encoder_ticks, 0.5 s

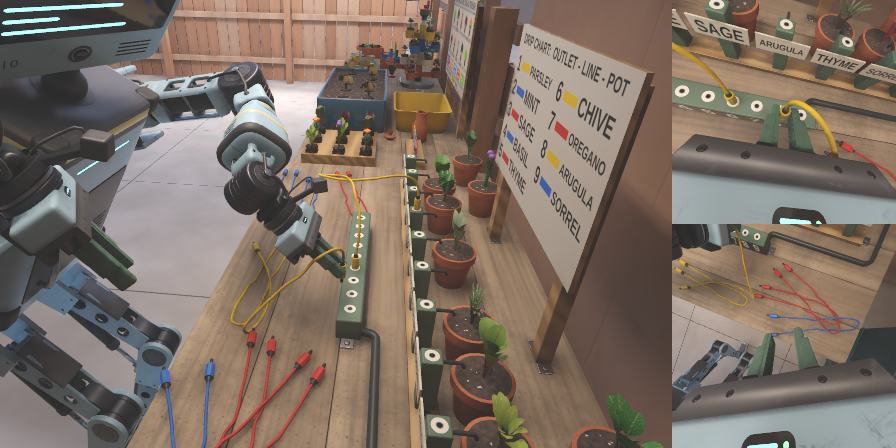R joints 126 84 -57 128 108 -92 14, 403 -344 1066, 39 25 -89, 55 -83 1, 27. L joints 136 -4 -111 80 60 -69 96, 631 -85 907, 71 0 -70, 0 -100 0, 14. Torso joints 341. Base. Camera 691 -724 1370, -9 86 -50, 99 11 2
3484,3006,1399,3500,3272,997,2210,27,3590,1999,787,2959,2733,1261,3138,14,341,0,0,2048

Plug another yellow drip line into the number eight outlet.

3482,3007,1398,3501,3271,999,2210,27,3567,1990,771,2916,2723,1290,3120,0,341,0,0,2048
